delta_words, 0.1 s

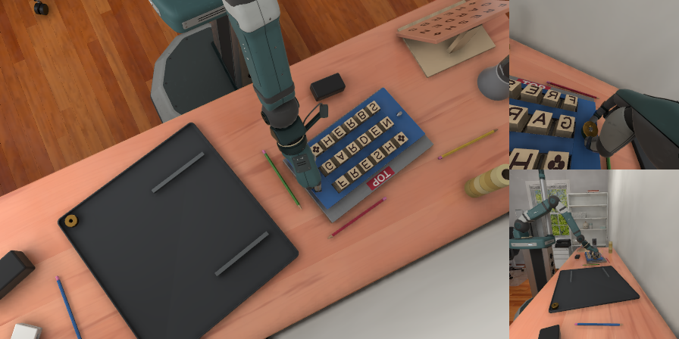R 140 1047 244, 25 97 5, 22 -1 -98, 13, tips 8 28 123, 16 67 125, 6 45 62. Base. Camera 1849, 0 97 24, 100 0 0

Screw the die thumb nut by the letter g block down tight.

R left 2 down 1 near 1 cw 1 close 13t503506499i500495499m500500500 B500500500
